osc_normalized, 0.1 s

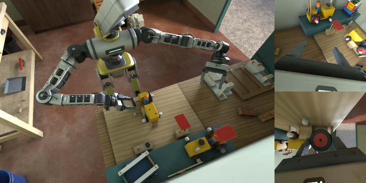R 370 -1 85, 13 82 -55, -97 -1 -24, 70. L 493 436 218, 62 -48 -62, -61 -79 0, 90. Base. Camera 809 -86 918, -52 15 -84, 34 94 -5

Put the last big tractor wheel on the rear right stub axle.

[-0.001, 0.003, 0.000, 0.000, 0.000, 0.000, -0.10, 0.000, 0.000, 0.000, 0.000, 0.000, 0.000, -0.63, 0.000, 0.000, 0.000]
